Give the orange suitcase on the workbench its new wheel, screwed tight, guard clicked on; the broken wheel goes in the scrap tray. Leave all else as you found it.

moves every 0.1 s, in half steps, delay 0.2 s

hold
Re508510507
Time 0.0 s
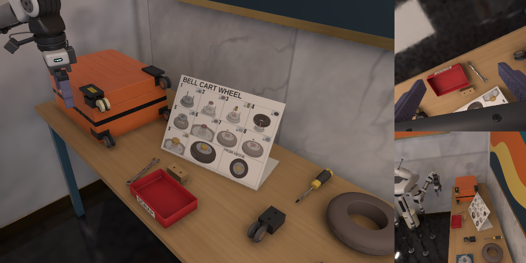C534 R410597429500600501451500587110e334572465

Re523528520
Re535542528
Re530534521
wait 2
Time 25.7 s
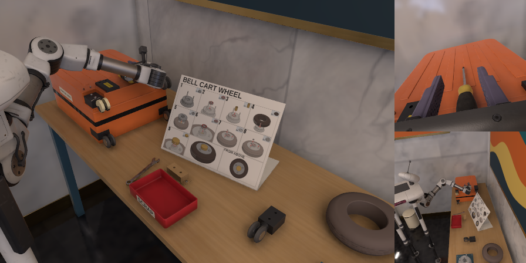C534 R420623553434507575575500566052e382585474

R500546500
R500524500
hold
hold
R500500500500500500460
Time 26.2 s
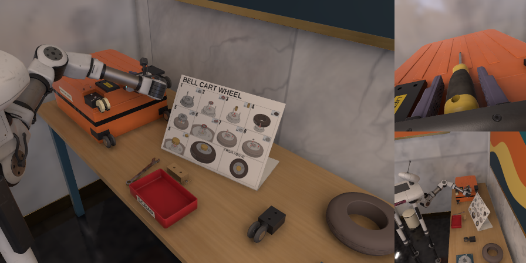C534 R420635553434507575575500566052e383592476

R500500500500500500460
R500500500500500500460
hold
hold
R500500500500500500460
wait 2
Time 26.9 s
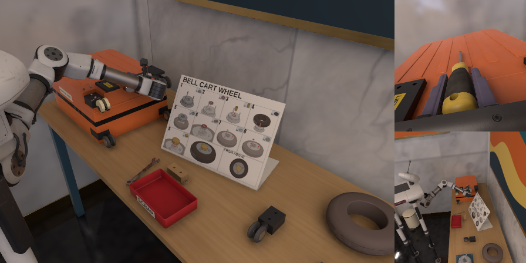C534 R420635553434508575575500566033e383592476

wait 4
R498456496487502500500
R493416490468504497500
R486400480436512501500e438420467
R482424471411522509500e422450475
R482446471404538526500e421476482
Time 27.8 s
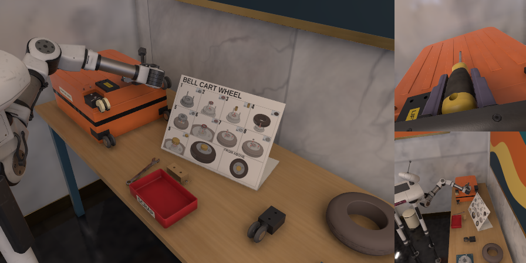C534 R419625552436519574576509564033e380586474

R482460471410550538500e432490488
R482466471414560547500e445498491
R481468469415562549500e460496490
R478470468418566547500e466486485
R477470466423572543500
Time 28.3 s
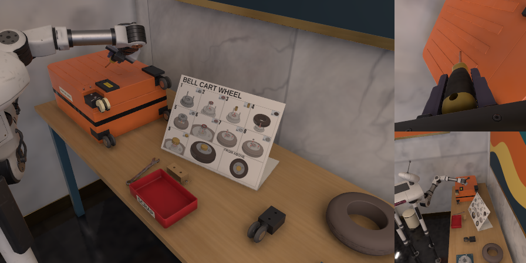C534 R414612544450558564577563504033e362578469

R479470466428580539500
R478474464429584533500
R478476464430588531500
R476476463432590530500
R478478464439594525500
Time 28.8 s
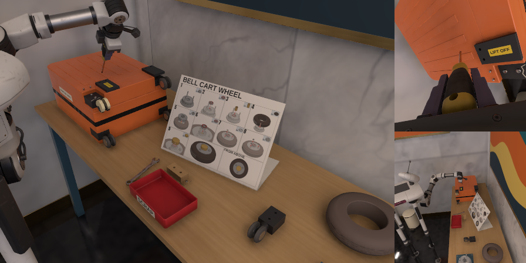C534 R409605535463579548527559424033e353574464

R481482465445598519500
R483486468449602513500e469520499
R483486468451604510500e473526504
R482486466452606507500e480516500
R482488466454608506500e489510501
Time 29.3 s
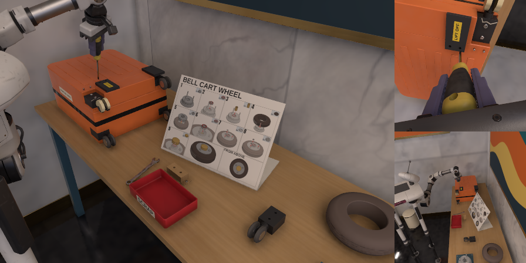C534 R404601527480594529447514417033e345574461

R487490473464610504500
R491496482474612501500
R493498486481614498500
R493500486483612497500e489520505
R493504486485602496500e492508502
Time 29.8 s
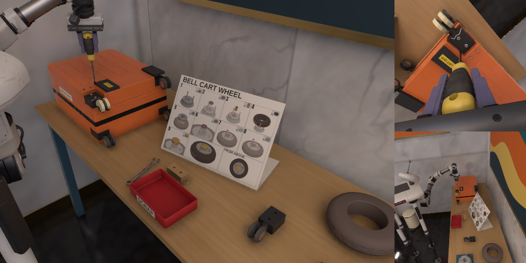C534 R400598520494599510400495494033e341579462

R494514487486586498500e492504497
R496532491491554500500e487512500
R498546496
R500536500
hold
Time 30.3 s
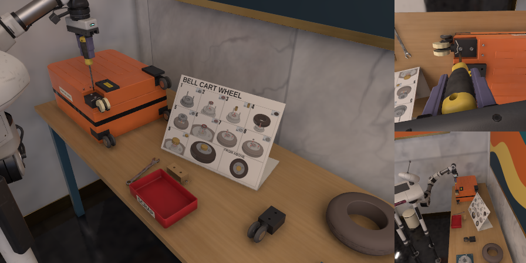C534 R399603517500600500420500560033e338583463

hold
hold
R498508501
R498516501
R498518501
R501514502
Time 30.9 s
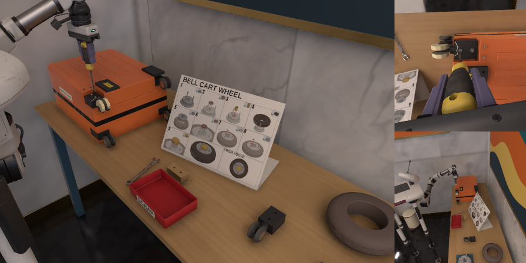C534 R399606517499600500420499560033e337585463

hold
R498508501
hold
hold
hold
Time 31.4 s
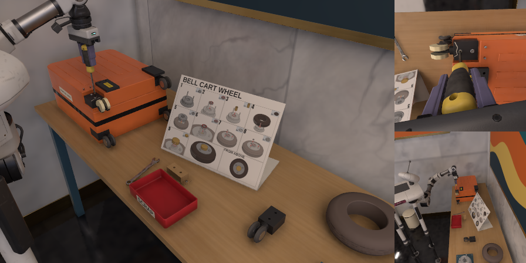C534 R399609517500600500420500560033e336587464

R500510500498492501500
R498510501498452501500
R497510504498406501500
R497508504498378501500
R496508502498372501500
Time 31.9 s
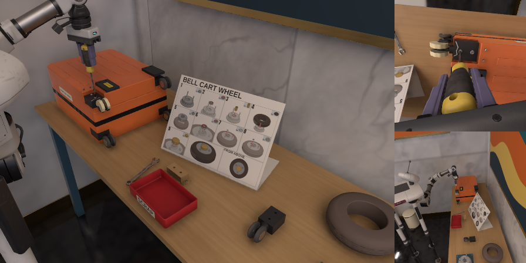C534 R399609517500600501410500543033e335586463

R496508500498370501500
R496508500498370501500e497468479
R497508499498370501500e500464478
R497506499498372501500e500478487
R497506499498370501500e497492493
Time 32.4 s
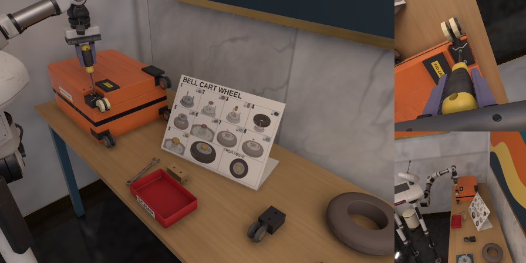C534 R398609518500600500420500440033e335579459

R499506498498368501500e495504498
R499506498498370501500e496500497
R501506497500370500500e495502498
R501506497500370500500e496500497
R501506497500372500500e497504499
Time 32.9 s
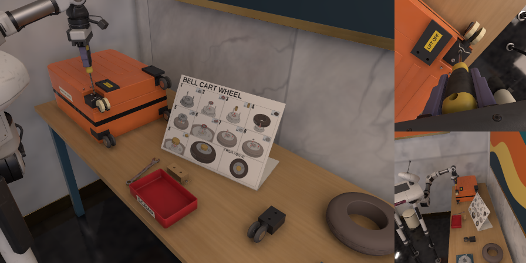C534 R397609517500600500518500402033e335576457

R502506499500372500500e500500500
R502506499500370500500e497508504
R504506498500370500500
R504506500500372500500e498504501
R503506501500372500500e500498500
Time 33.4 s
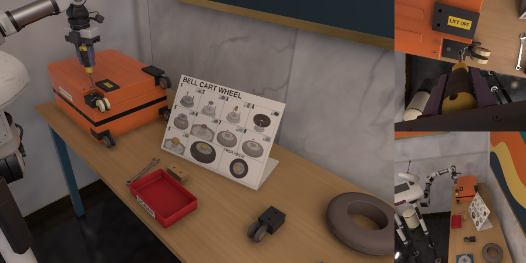C534 R398609516500600500596500472033e334576457

R504506503500370500500e498508505
R504506503500370500500
R504506503500370500500e502506504
R502506504500370500500
R502506504500372500500e501510506
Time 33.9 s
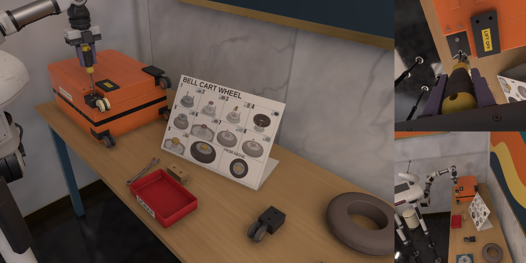C534 R399609516500600500569500573033e335575457

R500506504498372501500
R500506504498380501500e505490496
R500506504500418500500
hold
hold
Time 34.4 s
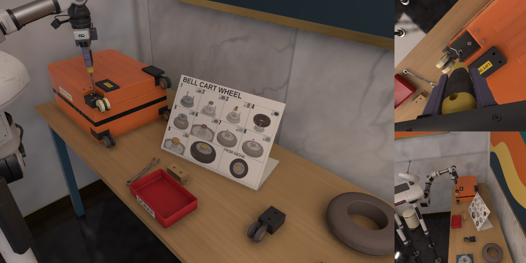C534 R399609517500600500470500595033e336574456

hold
R500498500
R500490500500508500500
R500490500500548500500
R499494498500594500500
R499500498500622500500
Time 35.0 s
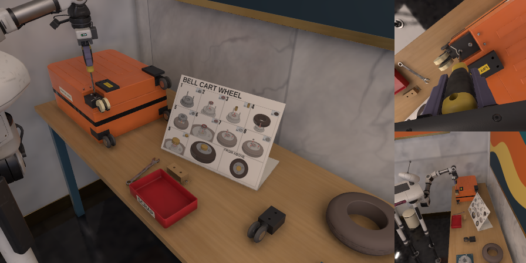C534 R399608517500600500468500595033e336573456

R498500496500628500500
R498498496500628500500
R498498496502628499500
R497500499502630499500e498536519
R497500499500630500500e498522510
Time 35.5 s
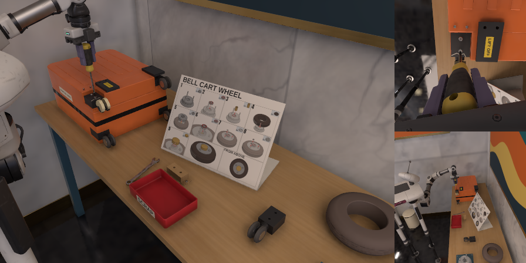C534 R399607516500600500565500576033e335580460

R498502501500628500500e500508504
R496500500500628500500e498500501
R496500502500628500500e496498497
R496500502500630500500
R499500503500630500500e501496497
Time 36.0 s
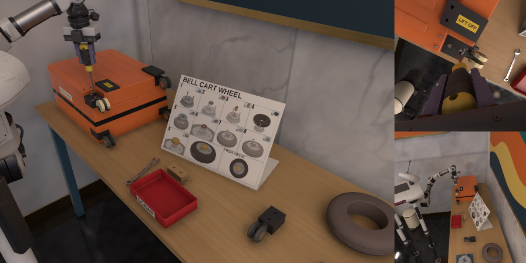C534 R398607516500600500597500475033e335584462

R499500503499630498500
R499498503500628500500e502498499
R499500503499628498500e502496499
R500498504502628499500
R502498504501628497500e502496499
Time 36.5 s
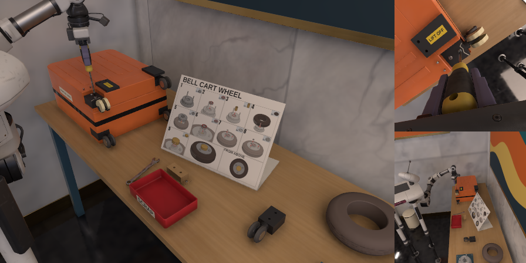C534 R398607517500600500521500402033e335585462

R504500503500630500500
R501500502500630500500e504494500
R503500501500630500500e503498501
R503500501502620499500
R502510499500580500500
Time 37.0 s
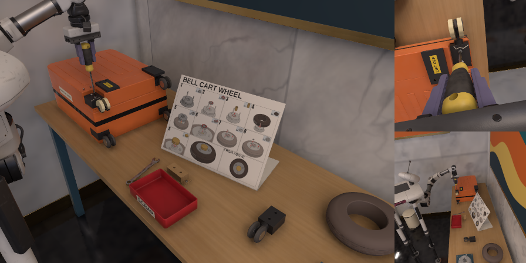C534 R398607518500600500421500438033e336585462

R500518500500526500500
R500514500500456500500
R498508501500404500500
R498508501498376501500
R497508499498370501500
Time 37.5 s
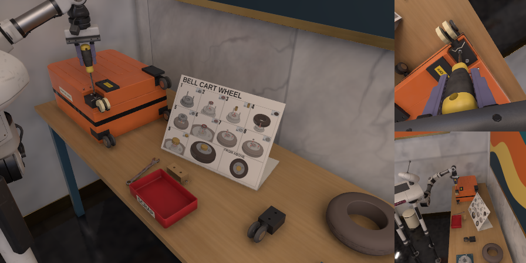C534 R398609517500600500408500460033e335586463

R497508499500370500500
R497508499500368500500e495480485
R499508498498368501500
R499508498498368501500
R501508497498368501500e498488492
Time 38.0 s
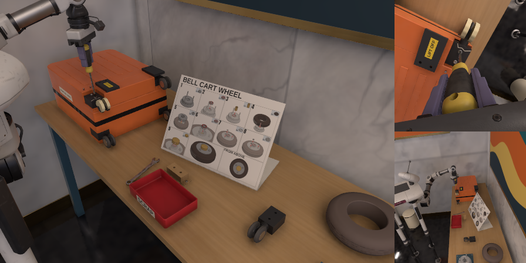C534 R398609517500600500493500400033e334579459

R501508497498368501500e497492495
R502508499498370501500e498504501
R502508499498370501500e498498496
R504508498498368501500e499506503
R504508498498368501500e498502501
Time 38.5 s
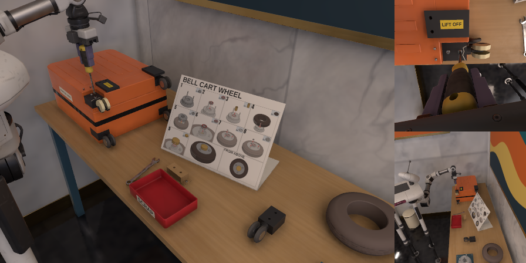C534 R398609516500600500586500449033e334576457

R504508498498368501500e500508504
R503508501498368501500e501502502
R503508501498368501500e502504504
R504508503498370501500e502498499
R504508503498370501500e504502503
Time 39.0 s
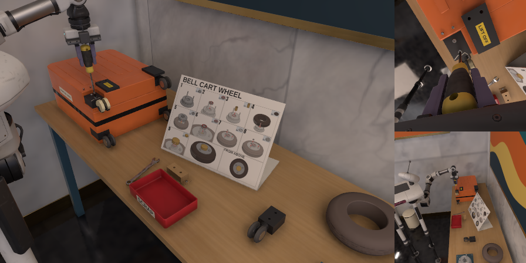C534 R398609516500600500583500555033e334576457

R502508504498368501500e502504504
R502508504498368501500e504494498
R500508504500376500500
R501508502500418500500
R501508502500464500500
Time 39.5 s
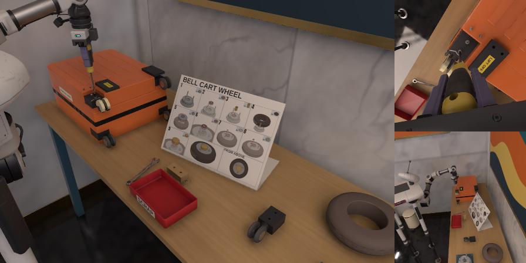C534 R399609517500600500488500599033e336575457

hold
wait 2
R501498502
R500492500500506500500
R500490500500548500500
R498492496500594500500
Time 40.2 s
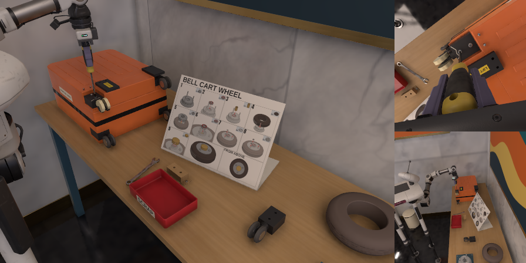C534 R399608517500600500464500593033e336572455

R498498496500622500500
R499500498500628500500
R499500498499630498500
R498500496500628500500
R496500497500628500500e495540518
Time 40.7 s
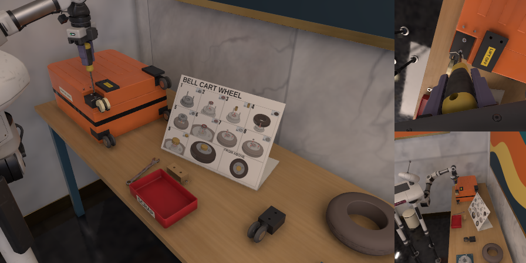C534 R399607517500600500537500593033e335577458

R497500499500628500500e498530514
R498500501500630500500e497512504
R496500502500630500500
R496500500500628500500e498498496
R496500502499628498500e496500497
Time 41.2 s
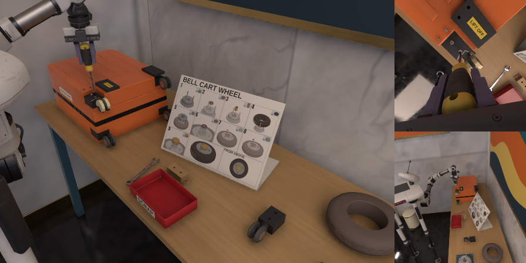C534 R398607516500600500600500508033e335584462

R499500503500628500500e498496496
R499498503500630500500e500498500
R500500504500630500500
R500500504499630498500e501496497
R502502504499628498500
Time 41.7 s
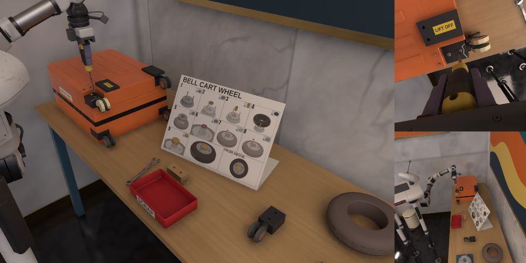C534 R398607517500600500552500414033e335584462

R501498502502628499500e501494497
R503498501502628499500e504500503
R501498502500630500500
R503500501500630500500e503498501
R503502501500620500500
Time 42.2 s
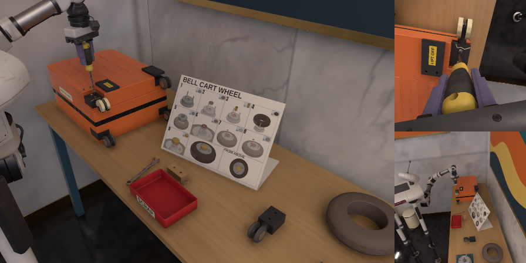C534 R398607518500600500446500416033e335584462

R502508499500578500500
R500518500500526500500
R499516503500458500500
R498510501500406500500e493480486
R498508501500376500500e495470480
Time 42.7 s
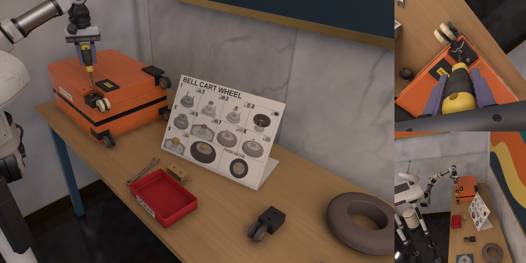C534 R398608518500600500402500478033e335586463

R497508499500370500500e494474483
R497508499498368501500e496482486
R497508499498368501500e496480486
R497508499498368501500
R499508498499370503500
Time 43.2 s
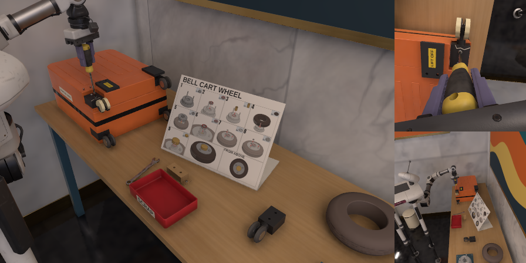C534 R398608517500600500461500408033e334580459

R501508497499370503500e498490492
R501508497499368503500e496506502
R499508498498368501500e496508502
R501508497498368501500e498504501
R502508499498370501500e499500498
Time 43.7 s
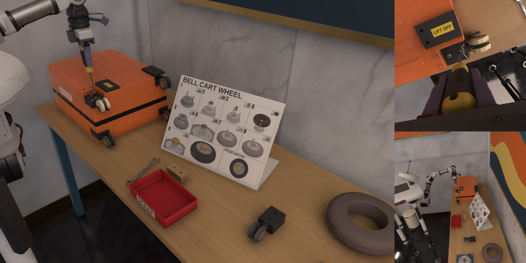C534 R398608517500600500565500424033e334576457

R502508499498370501500e500506504
R503508501498368501500e500500500
R503508501498368501500e502506504
R503508501498368501500e502498499
R503508501498370501500e502498499
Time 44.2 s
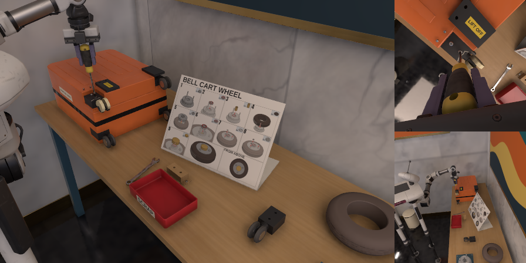C534 R398608516500600501597500525033e334576457

R504508503498368501500e500506504
R504508503498368501500e504502503
R502508504497368499500
R502508504499378498500
R501508502500418500500
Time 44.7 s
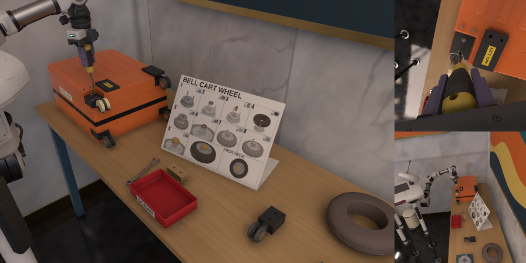C534 R399608517499600501521500598033e335576457

R501508502500464500500
hold
hold
hold
R501498502
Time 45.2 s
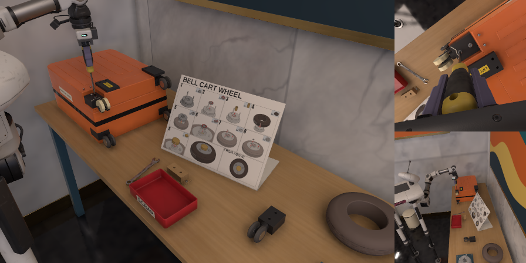C534 R399608517499600500464499593033e336571455

R501492502499508498500
R502490499500548500500
R501494497500594500500
R500498496500622500500
R498500496500628500500
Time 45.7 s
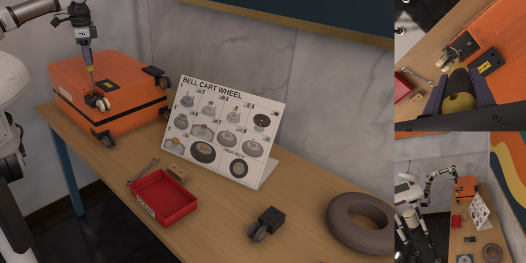C534 R399607517500600500483500599033e336572455

R496500497500628500500
R497500499500628500500
R497500499499628498500e496540520
R497500499500630500500
R496500500502630499500e497516508
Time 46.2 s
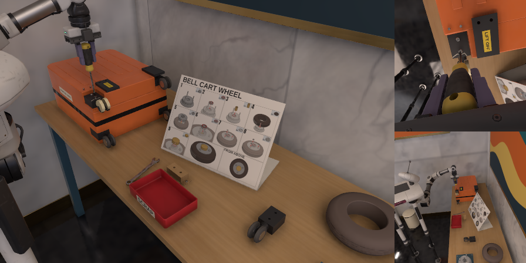C534 R399607516500600500580500560033e335580460

R498500501502630499500e498504501
R496500500500628500500e496500497
R498500501500628500500e500500500
R497500504500628500500
R499500503500630500500e502498499
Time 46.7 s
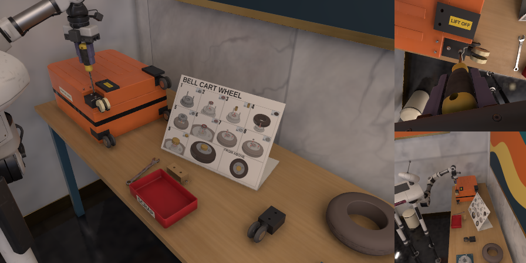C534 R398607516500600500589500455033e335584462

R499500503500630500500
R499498503500628500500e500492496
R502500504499628498500e502496499
R502500504500628500500
R504500503500630500500e503500501
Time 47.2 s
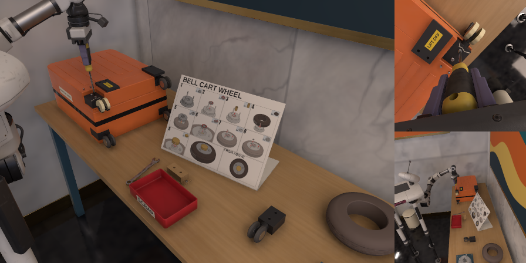C534 R398607517500600500499500400033e335585462

R504500503500630500500
R501498502500628500500e503490496
R503502501500620500500e502498499
R500508500500580500500
R502516499500526500500
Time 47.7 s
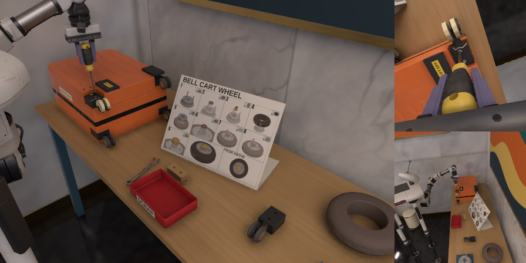C534 R398607518500600500410500456033e336584463

R498514501500458500500
R498512501500406500500
R496510500500376500500
R497510499500368500500
R497510499498368501500
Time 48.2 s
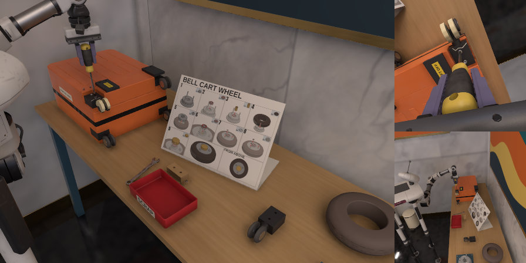C534 R398608517500600500418500442033e335583462

R498510501498370501500
R499508498498370501500
R499508498498368501500e497494493
R501508497498368501500e496498497
R501508497498368501500e497508504
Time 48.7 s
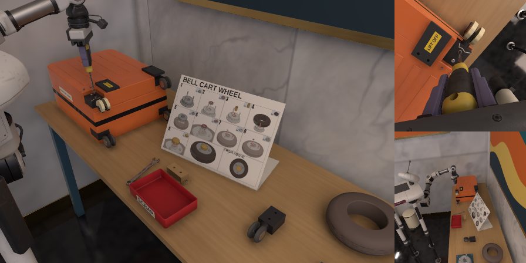C534 R398608517500600500515500401033e335576457

R501508497498368501500e497500499
R502508499498370501500e497508504
R502508499498370501500e500500500
R504508498498368501500e499506503
R504508498498368501500e501498497
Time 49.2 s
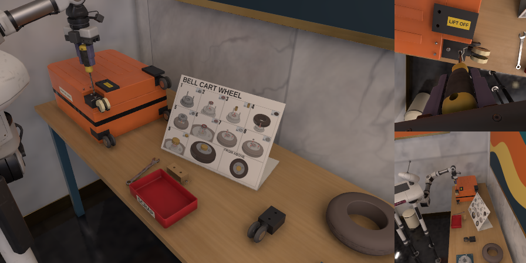C534 R398608516500600500595500470033e334576457

R503508501498368501500e502504504
R503508501498370501500e501502502
R504508503498370501500e502502504
R504508503498368501500e504502505
R502508504498368501500e504494498
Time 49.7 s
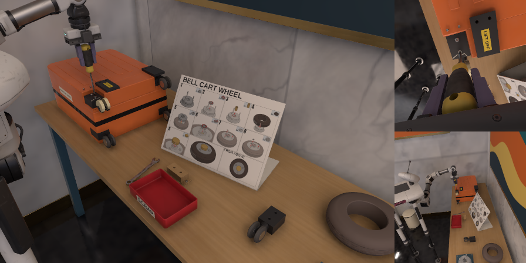C534 R399608516500600501569499572033e335576457

R502508504497368499500e502498499
R502508504500378500500e501496497
R501508502500418500500
R501508502
hold
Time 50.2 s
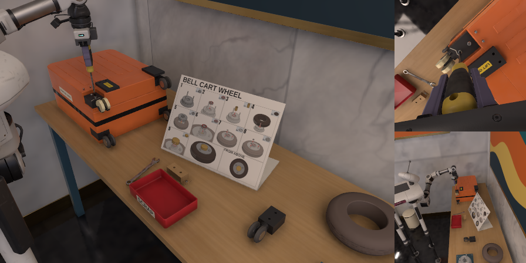C534 R399608517500600501470499596033e336574457

hold
R501500502
R501492502500506500500
R502490499500548500500
R501492497500594500500
R498498496500622500500
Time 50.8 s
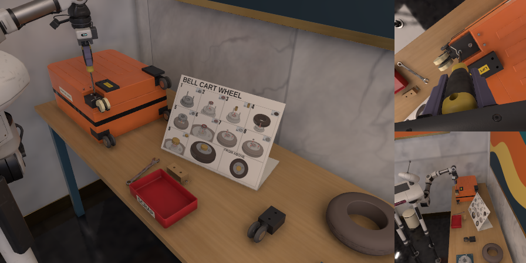C534 R399608517500600500465500594033e336574456

R499502498500628500500
R498500496500628500500
R496500497500628500500
R497500499500628500500
R497500499500630500500e498514505
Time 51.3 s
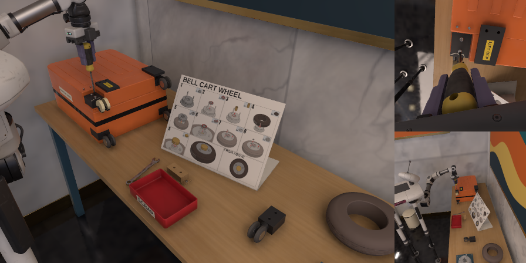C534 R399607516500600500557500582033e335580460

R497500499500630500500
R496500500499628498500e497502499
R496500502499628498500e498502501
R497500504500628500500e500500500
R499500503502630499500e499498498
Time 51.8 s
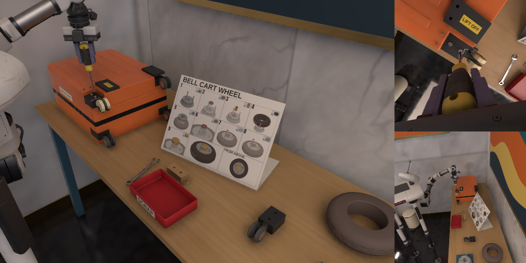C534 R398607516500600500599500486033e335584462

R499500503500630500500
R499498503500628500500e501494497
R501500502500628500500
R499500503500628500500e502496499
R502500504499630498500e503498501
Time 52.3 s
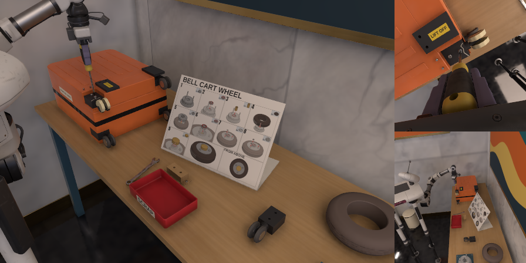C534 R398607517500600500531500405033e335584462

R502498504500630500500
R503498501502630499500e503498501
R503502501500628500500e503502501
R503502501500620500500e502498499
R503508501500580500500e499498498
